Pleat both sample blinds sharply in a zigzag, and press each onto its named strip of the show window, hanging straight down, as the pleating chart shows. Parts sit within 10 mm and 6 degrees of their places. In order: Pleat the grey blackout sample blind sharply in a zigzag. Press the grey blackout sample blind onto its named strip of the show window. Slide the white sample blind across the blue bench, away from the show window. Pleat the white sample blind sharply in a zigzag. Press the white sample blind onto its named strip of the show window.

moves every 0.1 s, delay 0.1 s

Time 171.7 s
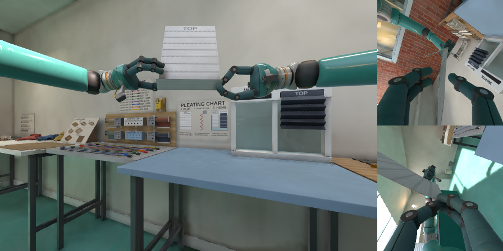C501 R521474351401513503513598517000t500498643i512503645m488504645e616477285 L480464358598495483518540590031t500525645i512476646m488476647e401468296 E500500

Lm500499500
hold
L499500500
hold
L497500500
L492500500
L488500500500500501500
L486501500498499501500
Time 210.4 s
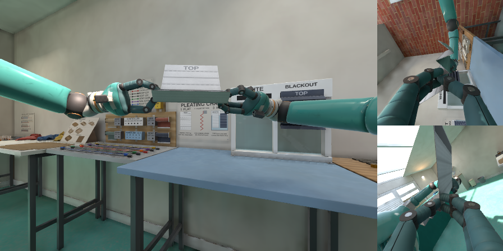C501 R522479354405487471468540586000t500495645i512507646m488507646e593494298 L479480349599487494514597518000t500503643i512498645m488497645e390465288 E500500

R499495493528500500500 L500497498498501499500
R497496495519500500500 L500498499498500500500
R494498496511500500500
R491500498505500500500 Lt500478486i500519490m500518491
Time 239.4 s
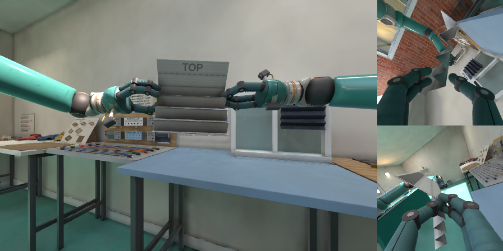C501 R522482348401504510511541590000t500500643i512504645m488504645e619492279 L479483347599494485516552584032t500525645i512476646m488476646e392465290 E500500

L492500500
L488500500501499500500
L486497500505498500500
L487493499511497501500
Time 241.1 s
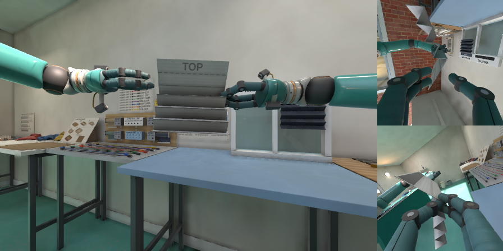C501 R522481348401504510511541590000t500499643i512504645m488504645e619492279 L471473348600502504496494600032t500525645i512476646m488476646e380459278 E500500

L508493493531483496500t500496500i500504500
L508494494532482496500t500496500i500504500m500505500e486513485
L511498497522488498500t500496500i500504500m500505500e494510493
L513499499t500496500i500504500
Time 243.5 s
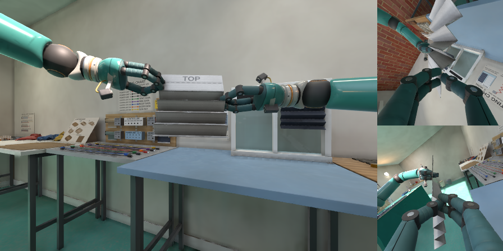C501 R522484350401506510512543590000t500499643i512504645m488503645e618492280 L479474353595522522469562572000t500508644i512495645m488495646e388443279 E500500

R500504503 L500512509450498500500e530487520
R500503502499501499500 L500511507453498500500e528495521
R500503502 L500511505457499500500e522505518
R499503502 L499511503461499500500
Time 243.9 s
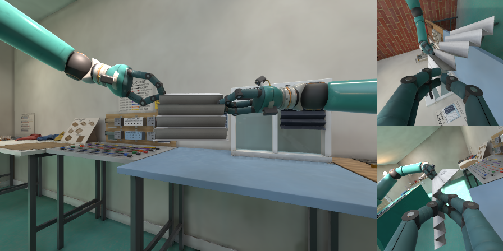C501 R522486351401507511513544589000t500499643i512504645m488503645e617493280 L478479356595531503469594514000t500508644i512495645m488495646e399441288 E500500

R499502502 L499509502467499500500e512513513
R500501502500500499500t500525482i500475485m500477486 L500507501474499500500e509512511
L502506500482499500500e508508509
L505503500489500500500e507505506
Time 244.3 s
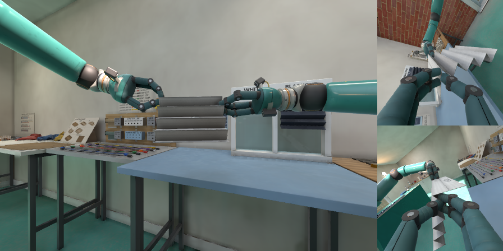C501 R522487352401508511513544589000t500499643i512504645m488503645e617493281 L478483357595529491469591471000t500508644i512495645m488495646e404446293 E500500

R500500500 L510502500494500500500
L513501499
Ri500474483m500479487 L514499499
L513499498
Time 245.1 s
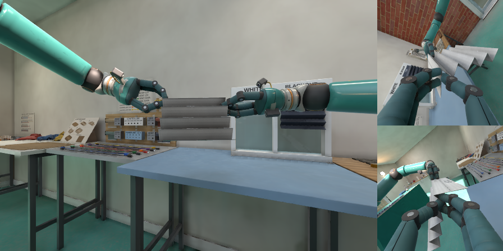C501 R524487353401509512514544589000t500500643i512505645m488502644e618492280 L481483358595529492470591470000t500508644i512495645m488496645e404446293 E500500

L510499498507501500500
hold
L509500498
L509500497501501500500
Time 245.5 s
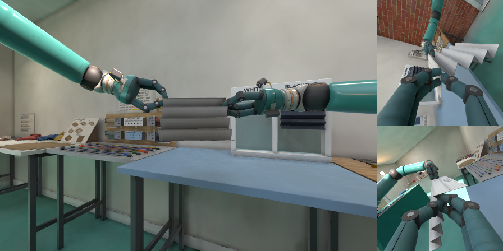C501 R524487353401509512514544589000t500501642i512505645m488503644e618492280 L481482358595530494470593477000t500508644i512495645m488496645e403446292 E500500

hold
L508500498t500474484i500519490m500521489
L502500498504501501500t500490495i500508497m500508497
L496499498507501501500t500501500i500499500m500499500
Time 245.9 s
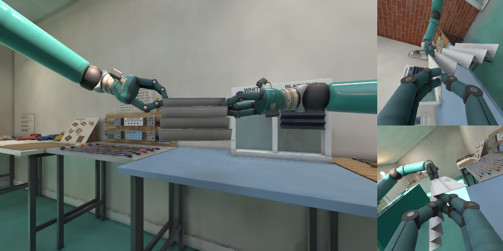C501 R524487353401509511514544589000t500501643i512505645m488503645e617492280 L480482357595530494469593479000t500508645i512495645m488496645e403445292 E500500

L494498498512500500500t500502500i500498500m500498500
L495498499516500500500t500502500i500497500m500497500
L497497500517500500500t500503500i500496500m500496500
L499497500516500500500t500508500i500490501m500489501e493496494
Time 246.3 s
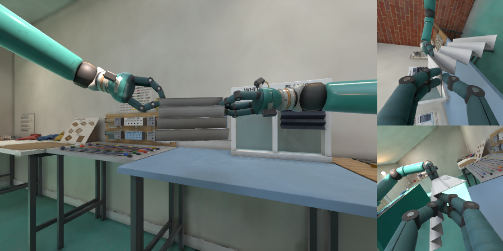C501 R522487352401508511513544589000t500500643i512505645m488503645e617492281 L478482357595531500469595499002t500512645i512492645m488493646e398445289 E500500

L500499499519502496500t500508500i500490501
L500501498525506491500t500505500
L499505498533509487500m500496500
L500504498541511484500
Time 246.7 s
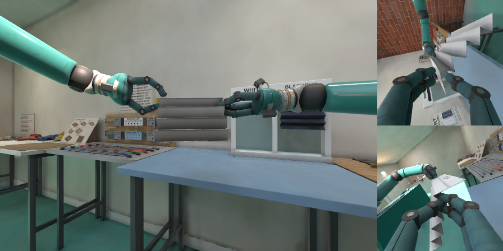C501 R522488352401508511513544589000t500500643i512504645m488503645e617493281 L478482356598519502482592536019t500519645i512483646m488483647e394451288 E500500

L500504498544511482500e499537509
L500504498543511482500e507533512
L501503499534508486500e509527511
L501502499522505491500
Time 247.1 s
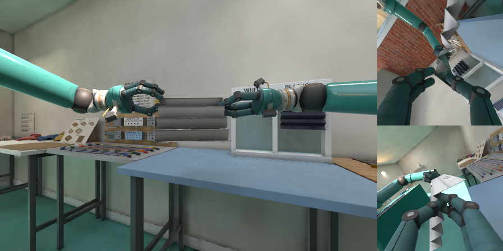C501 R522487352401508511513544589000t500500643i512504645m488503645e617493281 L478483355600496491509556582020t500519645i512482646m488482646e396465293 E500500

L500500499511503496500
L500501500504501499500
hold
hold
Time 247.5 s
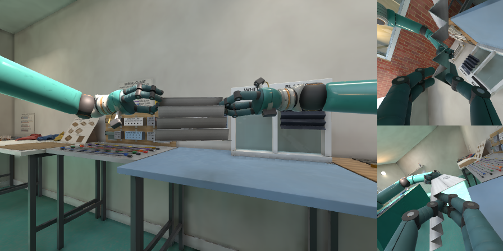C501 R522487352401508511513544589000t500500643i512504645m488503645e617493281 L478483355599494488513547587020t500519645i512482646m488482646e397468294 E500500

hold
L501502499493500499500t500496500i500505500m500504500
L501504499486499499500
L501504499487499499500t500496500m500504500
L500503500491499500500t500496500i500505500m500505500
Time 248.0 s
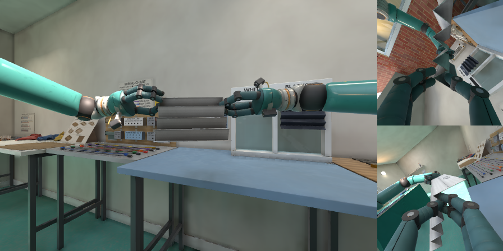C501 R522487352401508511513544589000t500500643i512504645m488503645e617493281 L479484355599491490513558581013t500516645i512486646m488485646e396469293 E500500

L500502500495500500500t500496500i500505500
Lt500496500i500505500m500505500
Lt500496500i500505500m500505500
Lt500496500i500505500m500505500
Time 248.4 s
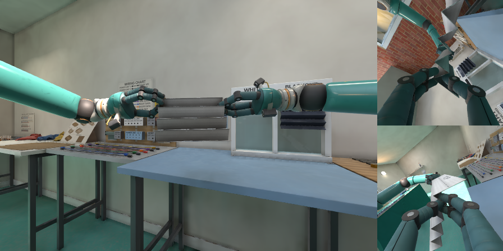C501 R522487352401508511513544589000t500500643i512505645m488503645e617493281 L479485355599490491513562577004t500511645i512491647m488490647e396469293 E500500

Lt500496500i500505500m500505500
Lt500496500m500505500
Lt500492496i500506497m500507497
Lt500484491i500513493m500513493
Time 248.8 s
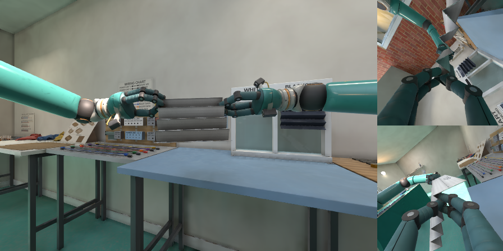C501 R522487352401508511513544589000t500500643i512505645m488503645e617493281 L479485355599490491513562577000t500507645i512495647m488494647e396469293 E500500

Lt500479486i500517490m500517490
Lt500481488m500515491
Lt500481489i500516492m500515492
Rt500521486i500482490m500484491 Lt500478486i500519490m500518490
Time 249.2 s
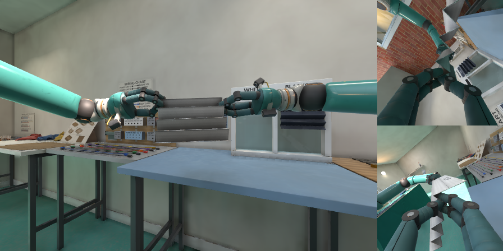C501 R522487352401508511513544589000t500500643i512505645m488503645e617493281 L479485355599490491513562577000t500504643i512498645m488497645e396469293 E500500

Rt500508496i500493497m500494497
Rt500499500i500501500m500501500 Lt500481489i500516491m500515492
R501500500t500498500i500502500m500502500 Lt500482490i500515492m500514493
Rt500497500i500503500m500503500
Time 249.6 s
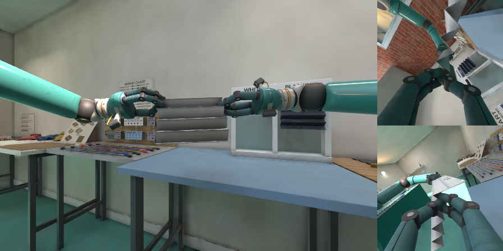C501 R522487352401508511513544589000t500498644i512506646m488504645e617493281 L479485355599490491513562577000t500503643i512498645m488498645e396469293 E500500

Rt500496500i500504500m500504500
Rt500483501i500514500m500515501
Rt500475501i500521500m500523501 Lt500482489i500516491m500516492
Rt500475501i500521500m500524501
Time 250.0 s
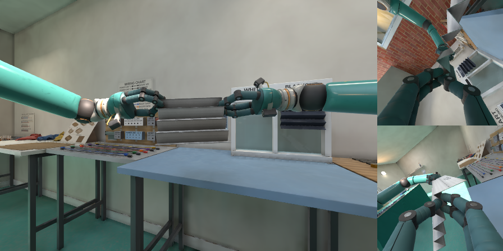C501 R522487352401508511513544589007t500489644i512514646m488512646e617493281 L479485355599490491513562577000t500503643i512498645m488497645e396469293 E500500

Rt500489500i500511500m500513500
Rt500499500i500500501m500501500
Rt500503501i500495501m500495501
R501500500t500503501m500495501
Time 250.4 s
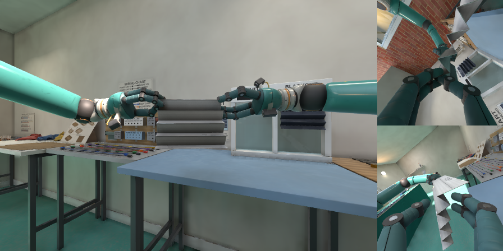C501 R522487352401508511513544589038t500473645i512528646m488528646e617493281 L479485355599490491513562577000t500503643i512498645m488498645e396469293 E500500

hold
R503500500m500499500
R507500500
R512500500499500500500
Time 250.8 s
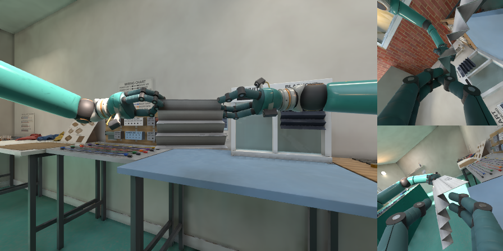C501 R523487352401508511513544589032t500475646i512524647m488524647e617493280 L479485355599490491513562577000t500503643i512498645m488498645e396469293 E500500

R514498502494499501500
R513497505487498502500e499492503
R509495510478497504500e493490510
R505492512471496505500
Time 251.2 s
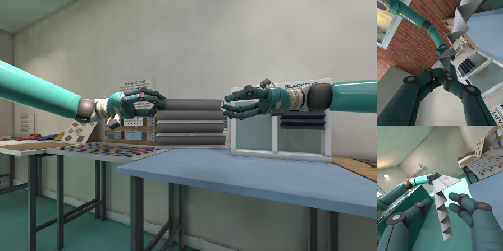C501 R529486354401508508511556582032t500475646i512524647m488524647e617490282 L479485355599490491513562577000t500503643i512498645m488498645e396469293 E500500

R502492513468495505500
R502492513469496505500
R502495510475497504500
R501497506483498503500
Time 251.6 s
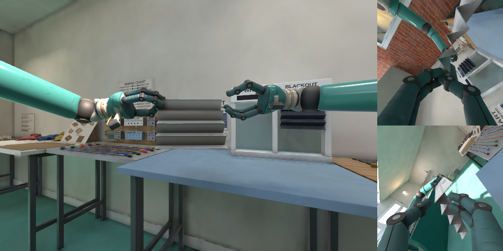C501 R530483359400503500502587549032t500475646i512524647m488524647e610487288 L479485355599490491513562577000t500503643i512498645m488498645e396469293 E500500

R500498503492499502500
hold
hold
hold
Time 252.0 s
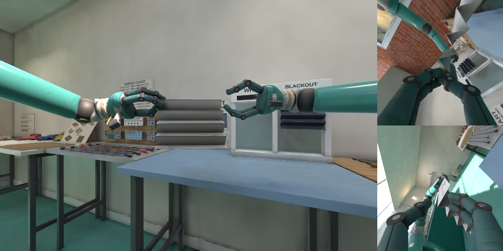C501 R530482360400501498500592540032t500475646i512524647m488524647e609488289 L479485355599490491513562577000t500503643i512498645m488498645e396469293 E500500

hold
R497503505486498507500t500505500i500494500m500494500
R494506510472496515500
R491509513465495520500t500505500i500494500m500494500
R490508513465495520500t500505500i500494500m500494500
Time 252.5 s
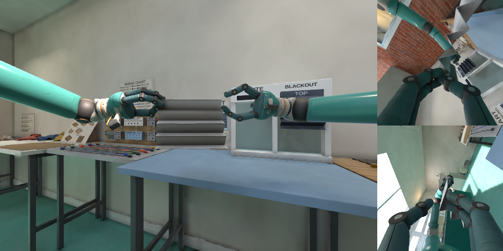C501 R528484364402482496482598507022t500480646i512519647m488519647e603494292 L479485355599490491513562577000t500503643i512498645m488498645e396469293 E500500

R488506508477496513500t500505500i500494500m500494500e485513505
R487502502t500505500i500494500m500494500
R490499499499500501500t500505500i500494500m500494500
R493500499t500505500i500494500m500494500
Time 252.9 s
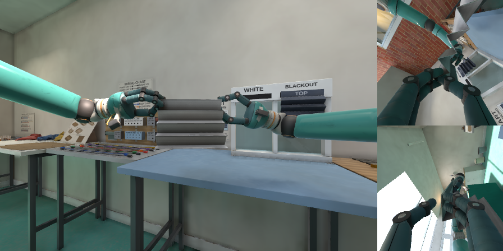C501 R523484365404470498471595486010t500486646i512512647m488512647e598498294 L479485355599490491513562577000t500503643i512498645m488498645e396469293 E500500

Rt500505500i500494500m500494500
Rt500505500i500494500m500494500
Rt500505500m500495500
Rt500501499i500498499m500498499
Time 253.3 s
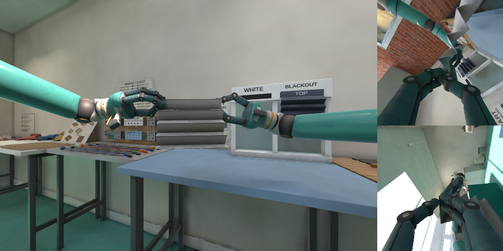C501 R522484365404470498471595486000t500490646i512507648m488507648e598498294 L479485355599490491513562577000t500503643i512498645m488498645e396469293 E500500

Rt500514493i500489494m500489494
Rt500525484i500479488m500480488
R500499499505500500500t500533477i500474484m500474484 L500500499501500500500
R501498498512501500500t500531478 L500500498502500500500
R501495495521501501500 L499499496503501501500
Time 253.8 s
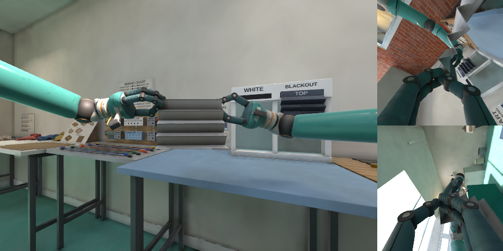C501 R522484365404471496471596494000t500492644i512505646m488505646e598498294 L479485355599490491513561578000t500503643i512498645m488497645e396469293 E500500

R501493493530501501500 L499499495505501501500
R500491490538501501500 L499499493506501500500t500479487i500519489m500518490
R500490488544502501500 L499499492507502500500t500476484i500521487m500521488
R501491486546502502500 L500499492508502501500t500474482i500523486m500523486
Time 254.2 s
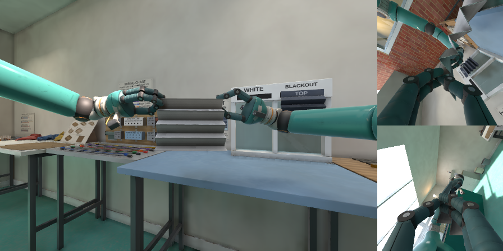C501 R522481360405475483470585544000t500492644i512505646m488505646e593497297 L479484352599492488515554583000t500503643i512499645m488497645e394468292 E500500

R501492485546501502500 L500498492508502501500
R501493485541501501500e503490501 L500498493506502501500
R500495487535501501500 L500499494505501501500i500523486m500523486
R498496490526501501500 L500499495504501500500
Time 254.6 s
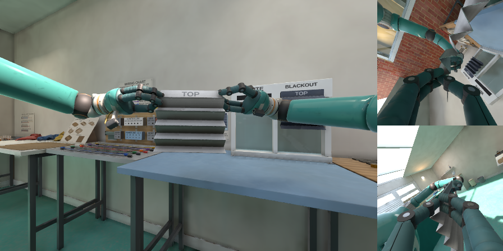C501 R523479354405487472469543585000t500492644i512505646m488505646e594493297 L479484348599495485516546587000t500503643i512499645m488498645e393467291 E500500

R495498494516500500500 L500500497502500500500
R491499497508499500500 L500500499501500500500
R487500499
R487501499
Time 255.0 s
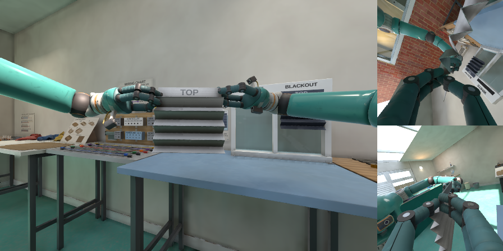C501 R521478353405491471469529591000t500492644i512504645m488504645e594493298 L478484348599495484516544589000t500502643i512499645m488498645e392467290 E500500

R488501499498499500500
R490501499495499500500i500476487m500477487
R491501499491499500500
R492502499489499501500
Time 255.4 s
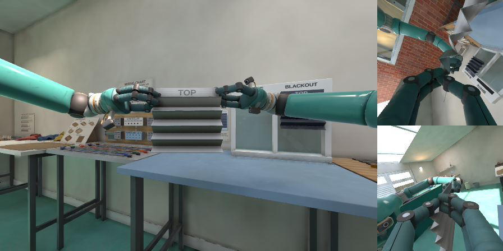C501 R520478353405489472470534589000t500492644i512504645m488504645e594493298 L477484348599495484516544589000t500501642i512499645m488498645e392467290 E500500

R493503499490499500500 L508499500501501500500
R496501498499501499500 L508500500506501500500
R500499496509504498500 L508500501513500500500
R504499494517510496500 L507502501519500500500e504498503
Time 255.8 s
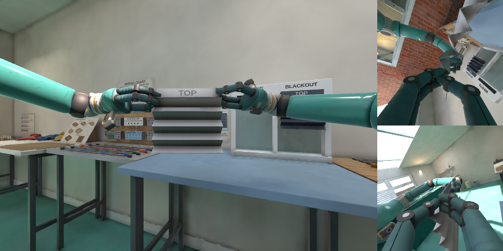C501 R521478353404490475473534590000t500492644i512504646m488504645e597494296 L478484348599497484516535592000t500502642i512499645m488498645e392467291 E500500

R506499494521517495500 L505502502522500500500
R505498494518520496500e540500471 L504502502519500500500
R504498495513519497500 L502501501514500500500t500478486i500522487m500521488
R502500498506512498500 L500501501t500483490i500518490m500517490
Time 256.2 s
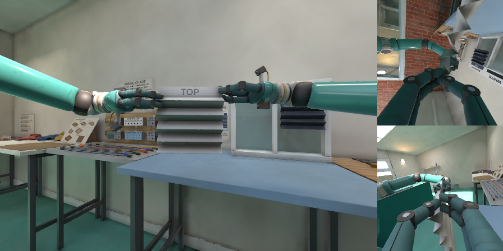C501 R522478351400500499499510599000t500493644i512505646m488505646e612494285 L479485348599501483517509598000t500502643i512499645m488498645e393467291 E500500

R501501500501506499500 Lt500484491i500516491m500516491
R501500501500502500500
R501500500
Lt500481489i500518490m500517491
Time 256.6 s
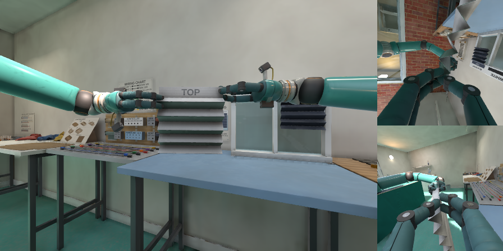C501 R523478351400500505505508600000t500493643i512505646m488505646e614494283 L479486349599501483517508598000t500503643i512499645m488498645e394467292 E500500

Rt500529481i500475485m500476486 Lt500482489i500517490
Lt500483490m500516491
hold
Lt500487493i500513493m500512494
Lt500495498i500505498m500504498
L499500500t500501500i500499500m500499500
Lt500502500i500498500m500498500
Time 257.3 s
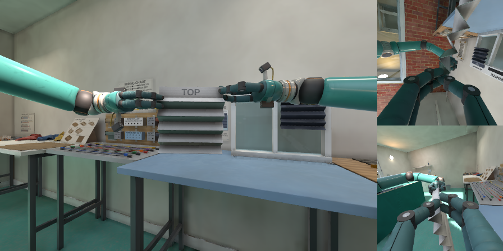C501 R523478351400500505505508600000t500493643i512505646m488505646e614494283 L479485349599501483517508598000t500504644i512498646m488497646e394467291 E500500

Lt500503500i500497500m500497500
Lt500504500i500496500m500496500
Lt500516501i500484500m500485500
Lt500524501i500476500m500477500
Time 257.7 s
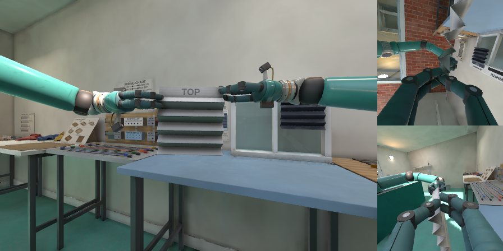C501 R523478351400500505505508600000t500493643i512505646m488505646e614494283 L479486349599502483517508598000t500509644i512493646m488492646e393467291 E500500

Lt500521501i500475499m500477499
Lt500509501i500488501m500489501
Lt500500501i500498501m500499501
Li500504501
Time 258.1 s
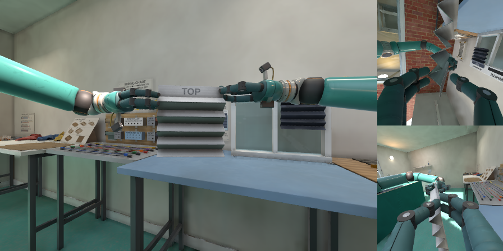C501 R523478351400500505505508600000t500494643i512505646m488505646e614494283 L479486349599502483517508598038t500527645i512472646m488473646e393467291 E500500

hold
L499500500m500502500
L497500500
L492500500
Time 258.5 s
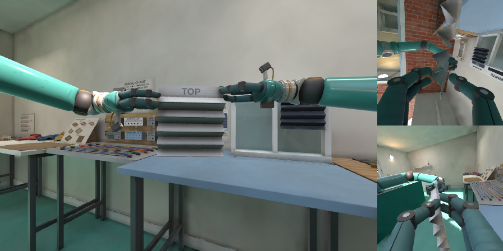C501 R523478351400500505505508600000t500494643i512505646m488505646e614494283 L478486349599502483517508598032t500525646i512476646m488476647e393467291 E500500

L488501499
L486507498500499500500
L487515497
L491525494498499499500
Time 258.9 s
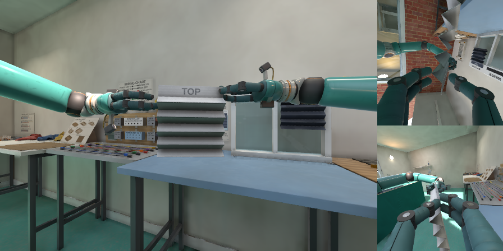C501 R523478351400500505505508600000t500494643i512505646m488505646e614494283 L473489348599501484516508598032t500525646i512476646m488476647e391468289 E500500

L496532492497499498500
L498532493497498499500
Rt500528482i500474484m500475485 L498527494498498499500
L499519495e499507500
